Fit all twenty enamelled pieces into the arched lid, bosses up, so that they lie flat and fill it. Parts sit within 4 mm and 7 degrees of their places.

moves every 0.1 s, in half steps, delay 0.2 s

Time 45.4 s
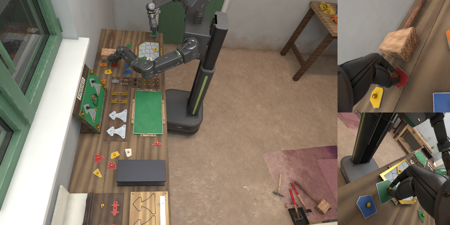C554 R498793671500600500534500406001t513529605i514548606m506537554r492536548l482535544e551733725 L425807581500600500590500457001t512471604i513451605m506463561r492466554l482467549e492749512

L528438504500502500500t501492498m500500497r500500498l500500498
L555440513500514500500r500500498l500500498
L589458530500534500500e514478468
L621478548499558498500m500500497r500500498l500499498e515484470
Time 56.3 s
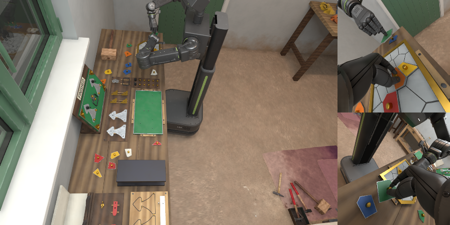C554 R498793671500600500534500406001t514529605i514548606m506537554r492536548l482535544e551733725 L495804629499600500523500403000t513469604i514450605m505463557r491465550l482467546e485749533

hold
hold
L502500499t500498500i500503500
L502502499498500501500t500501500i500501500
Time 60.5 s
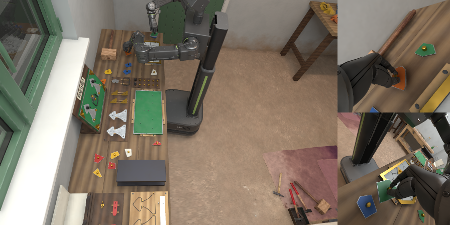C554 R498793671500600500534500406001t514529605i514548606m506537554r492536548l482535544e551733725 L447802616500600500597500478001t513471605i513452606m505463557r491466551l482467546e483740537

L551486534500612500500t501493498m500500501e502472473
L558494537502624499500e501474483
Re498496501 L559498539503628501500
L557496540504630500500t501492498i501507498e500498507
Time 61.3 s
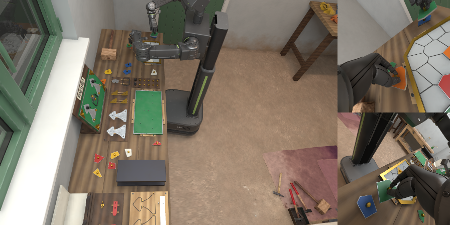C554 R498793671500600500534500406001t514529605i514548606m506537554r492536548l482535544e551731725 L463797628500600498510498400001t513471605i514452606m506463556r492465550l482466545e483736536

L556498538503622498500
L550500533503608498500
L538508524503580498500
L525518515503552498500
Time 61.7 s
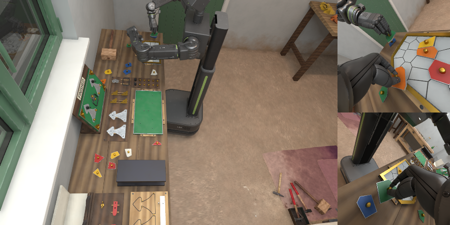C554 R498793671500600500534500406001t513529605i514548606m506537554r492536548l482535544e551731725 L470797633499600499453499412001t513471605i513452606m506463555r492464548l482466544e484744548

L514524508502528499500e505514535
L508524502t500493498i501508497
L503518498t500495499i501506498r500500501
Lm500500501l501500501
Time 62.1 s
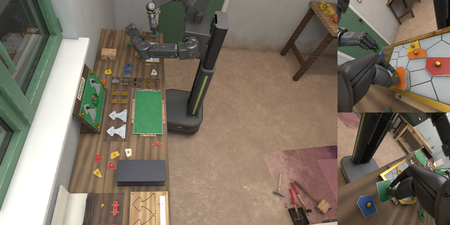C554 R498793671500600500534500406001t513529605i514548606m506537554r492536548l482535544e551732725 L474800636501600500429500429001t513471605i513452606m506463555r492464548l482466544e484747555

Lr500501502
Lt501493498m500500502
L502498499501500502500
hold
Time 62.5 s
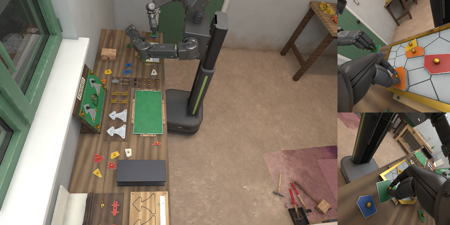C554 R498793671500600500534500406001t513529605i514548606m506537554r492536548l482535544e551732725 L474802636501600500428500430001t512471605i513452606m506463556r492465550l482466545e485747555

hold
L503500498500498500500
L505502497500496500500
L504506495
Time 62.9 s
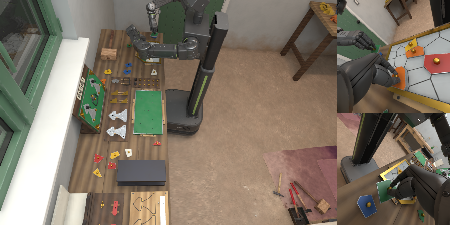C554 R498793671500600500534500406001t513529605i514548606m506537554r492536548l482535544e551732725 L474802636500600500429500430001t512471605i513452606m506463557r492465550l482466545e484747555

L502508496
L501508497
L499506498
L499504498
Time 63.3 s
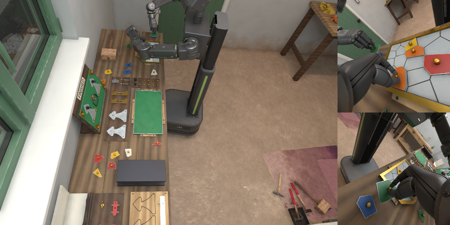C554 R498793671500600500534500406001t513529605i514548606m506537554r492536548l482535544e551732725 L474803636500600500429500429001t512471605i513452606m506463557r492465550l482466545e485748555

hold
hold
hold
R501492497500510500500 Lt501496499i501504499
R501484497500520500500 L501500497t500499500i500501500
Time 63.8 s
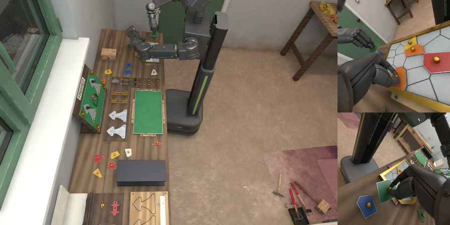C554 R498793671500600500534500406001t513529605i514548606m506537554r492536548l482535544e551732725 L474804636500600500430500429001t512471605i513452606m506463557r492465550l482466545e485748555

R502470499500542500500 Lt500501500i500499500
R502458499500560500500 Lt500501500i500499500
R503458498500560500500 Lt500502500i500498500
R503466498500548500500 L503496498t500503500i499498500
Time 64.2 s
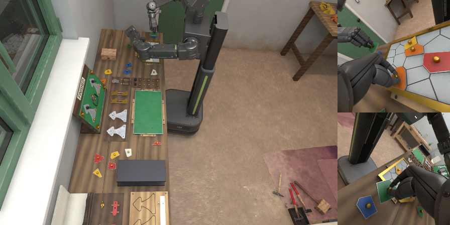C554 R498790671500600500522500402001t513529605i514548606m506537554r492536548l482535544e556732726 L474804636500600500430500429003t512472605i513450606m506463557r492465550l482466545e485749555

R501478497500530500500 L505484497t500505500i499494500m500500501r500500501l500500501
R501488497 L508470493i499495499m500500502r500501502l500501502
L528452476500496500500t500502499r500501503
L551442457500492500500m500500502r500501503l500501502e489462432
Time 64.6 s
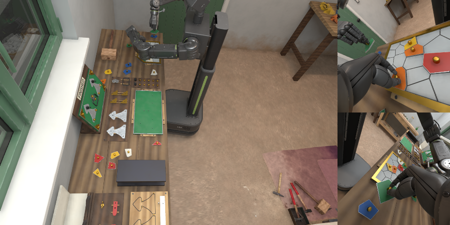C554 R498785671500600500496500400001t513529605i514548606m506537554r492536548l482535544e561732727 L474802636500600500429500429009t512476605i513446606m506463558r492465551l482466546e485748554

L580448435500486500500m500500502l500501502
L598458422500484500500r500500502l500500501
L588474430500486500500m500500502l500500501
L568484447499490498500i500501500l501500501
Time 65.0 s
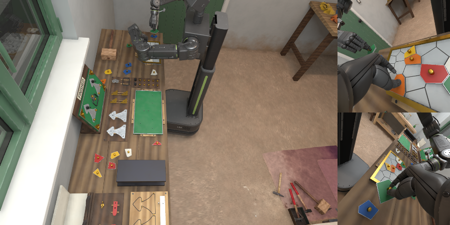C554 R498785671500600500495500400001t513529605i514548606m506537554r492536548l482535544e562732727 L481795630499600500433499426010t512477604i512444605m506463560r492466554l482468548e483742541

L541492471r500500501
Lm499500501
Ll500500501
hold
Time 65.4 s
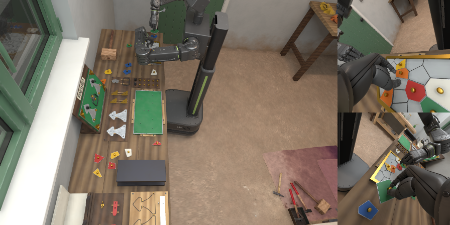C554 R498785671500600500495500400001t513529605i514548606m506537554r492536548l482535544e562732727 L492793622499600500437499422010t512477604i513445605m506463562r492466555l483468549e484740533

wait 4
R502500496
hold
hold
R501498497
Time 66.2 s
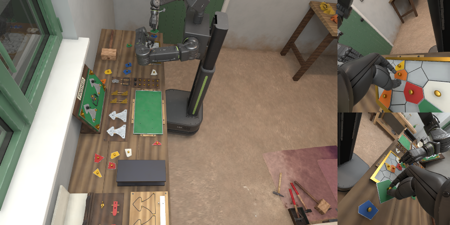C554 R498785671500600500495500400001t513529605i514548606m506537554r492536548l482535544e562732727 L492793622500600500437500422010t512477604i513445605m505463562r492466556l482468550e484741533

hold
hold
B500501500
B500506501
B499512503
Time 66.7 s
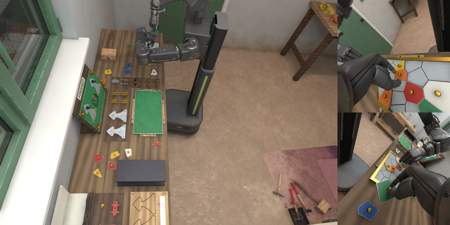C554 R498785671500600500495500400001t513529605i514548606m506537554r492536548l482535544e561732727 L492793622500600500437500422010t512477604i513445605m505463562r492466556l482468550e484741533

B498519505
B497526507
B497533509
B497539510
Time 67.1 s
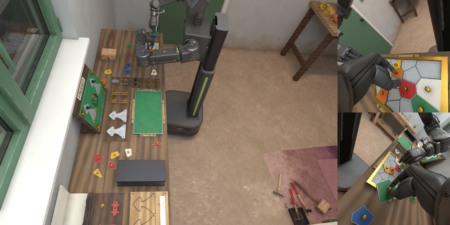C554 R497785663500600500496500400001t513529605i514548606m506537554r492536548l482535544e560732720 L492793614500600499438500422010t512477604i513445605m505463562r492466556l482468550e485741524

B496544511
B495549512
B495554514
B494559515
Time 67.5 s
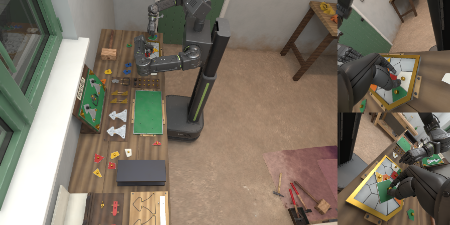C554 R495785642500600500499500400001t513529605i514548606m506537554r492536548l482535544e556732701 L491793593500600500441500420010t512477604i513445605m505463562r492466556l482468550e487741503

B494563516
R502498496 B493567517
B493570518
B493573519
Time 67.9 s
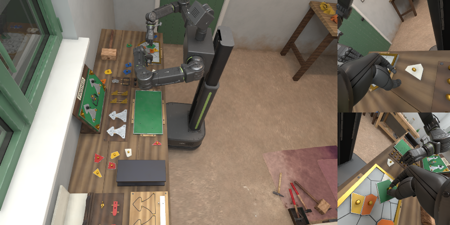C554 R493785608500600500505500400001t513529605i514548606m506537554r492536548l482535544e551732674 L492793559500600500445500417010t512477604i513445605m505463562r492466556l482468550e492741473

B493574519
B493576520
B492576520
B492577520
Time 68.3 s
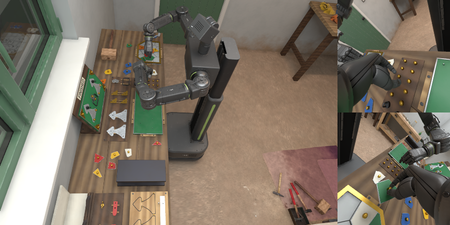C554 R493785577500600500510500400001t513529605i514548606m506537554r492536548l482535544e548732642 L494793527500600500449500414010t512477604i513445605m505463562r492466556l482468550e499741438

B492576519
B493575519
B493573519
Rt502509497 B493572519
